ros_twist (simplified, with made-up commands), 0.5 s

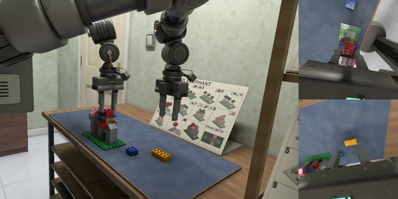R 529 -261 941, 0 1 -100, 7 -100 -1, 50. L 399 -59 928, 1 0 -100, -100 -7 -1, 41. Base. Camera 44 -755 1127, 61 77 -19, 79 -61 8

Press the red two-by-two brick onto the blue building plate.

right_twist: {linear: {x: 0.000, y: 0.000, z: 0.000}, angular: {x: 0.00, y: 0.00, z: 0.00}}
right_gripper: {position: 0.050}
left_twist: {linear: {x: 0.001, y: 0.133, z: 0.132}, angular: {x: 0.00, y: 0.00, z: 0.00}}
left_gripper: {position: 0.070}
cmd_vel: {linear: {x: 0.000, y: 0.000}, angular: {z: 0.000}}
